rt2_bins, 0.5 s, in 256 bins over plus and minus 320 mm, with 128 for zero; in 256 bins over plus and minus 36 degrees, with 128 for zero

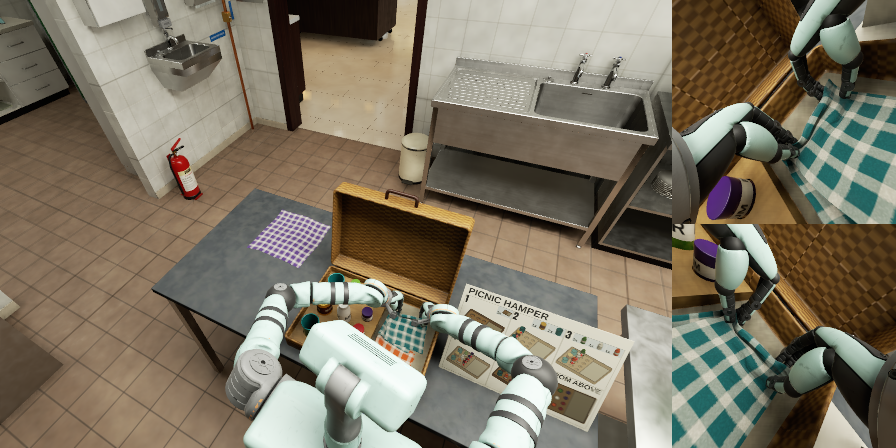R 580 -23 829, -8 14 -99, 94 33 -3, 19, tips 13 23 105, 17 56 105, 4 55 105. L 576 70 830, -6 -14 -99, -97 26 2, 0, tips 13 -32 106, 19 -43 106, 3 -44 105. Base. Camera -109 -104 1944, 62 36 -70, 47 -88 -5

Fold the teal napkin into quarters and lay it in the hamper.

0 129 128 132 128 128 128 193 128 129 128 128 127 128 128 128 128 128 128 128 128 128 128 255 128 128 128 128 128 128 128 128 128 128 128 128
